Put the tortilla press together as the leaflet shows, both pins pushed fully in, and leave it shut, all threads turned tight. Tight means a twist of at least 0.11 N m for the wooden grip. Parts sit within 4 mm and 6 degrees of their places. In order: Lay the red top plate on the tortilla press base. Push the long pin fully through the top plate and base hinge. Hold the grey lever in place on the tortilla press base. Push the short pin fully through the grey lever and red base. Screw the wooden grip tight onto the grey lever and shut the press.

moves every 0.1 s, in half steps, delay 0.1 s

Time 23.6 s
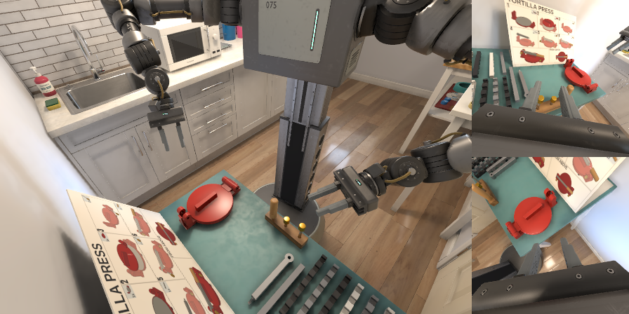C541 R443611394515587452405500470040e403522474 L543616334406531484483498598036e651551331

L498570491
L489574496e455556493
L489558499
L492536499
hold
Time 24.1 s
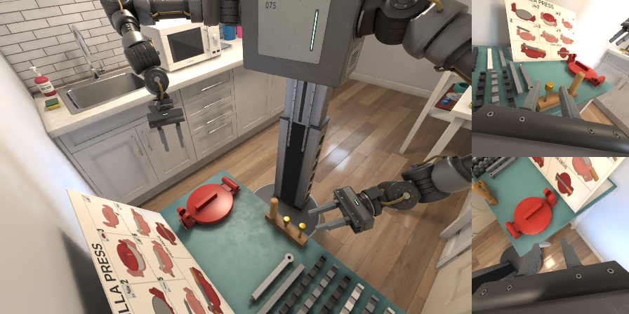C541 R442611394515587453405500470040e403522474 L543630332405526485485500599036e645561331

hold
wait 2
L500500500
hold
L500502500
hold
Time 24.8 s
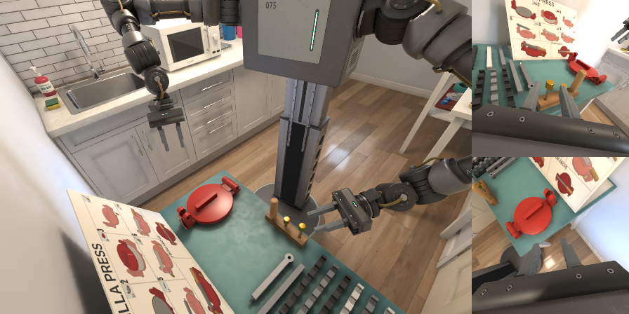C541 R442611394515587452405500470040e403522474 L542632332405526485484500599036e643563331

hold
hold
L492502499498500501500
L483504498
L471506496
L464508494
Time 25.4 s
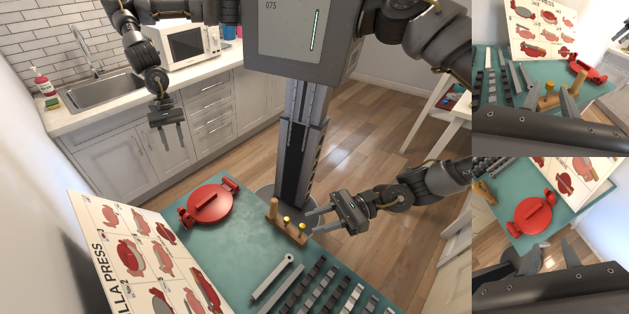C541 R442611394515587452405500470040e403522474 L540632331405526485484500599036e642564331

L466508494
L476506496
L489502496
L496500498
L500500500
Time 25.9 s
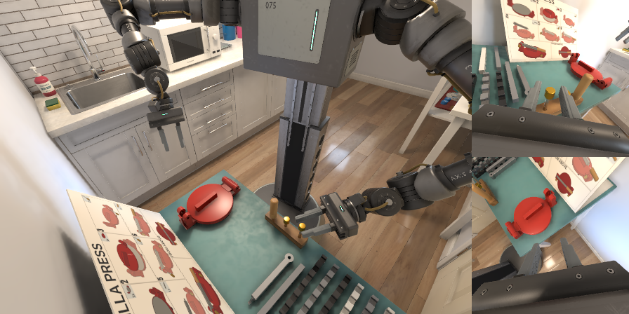C541 R442611394515587452405500470040e403522474 L534634330405526485484500599036e637567330

hold
hold
L500500500500500500464
hold
hold
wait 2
